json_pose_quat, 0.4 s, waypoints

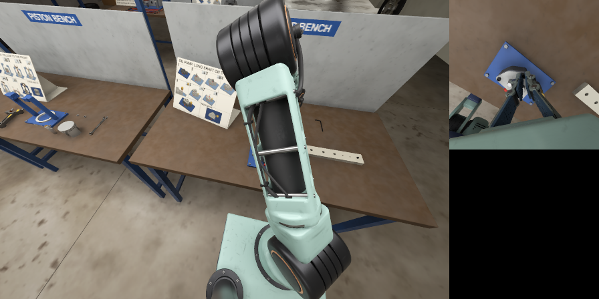R 473 29 83, 0 0 -100, 81 -59 0, 8. Base. Camera -9 151 671, 56 13 -82, 22 -98 0
{"arm": {"position": [0.473, 0.029, 0.083], "rotation": [0.001, 0.893, 0.451, -0.003], "gripper": 0.008}, "base": [0.000, 0.000, 0.000]}

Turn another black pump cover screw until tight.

{"arm": {"rotation": [0.001, 0.891, 0.455, -0.002], "gripper": 0.023}}
